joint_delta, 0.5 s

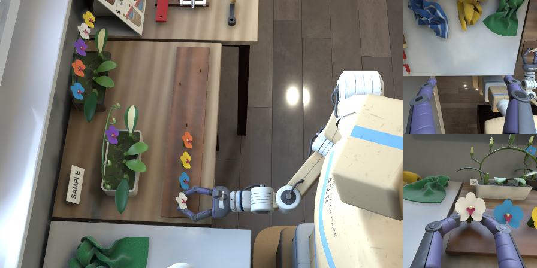R joints 2 3 -50 85 50 -9 96, 475 -130 34, 98 -2 -21, -2 -100 0, 8, tips 0 -13 145, 0 12 146. L joints 141 7 -146 60 -85 64 -150, 453 281 388, 0 0 -100, 0 -100 0, 126, tips 0 75 146, 0 -74 147. Torso joints 496. Base. Camera 322 420 1664, 6 -43 -90, -100 -3 -5

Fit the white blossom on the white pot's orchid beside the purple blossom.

R496507499564510464457492t500510496i500483493 B500500500
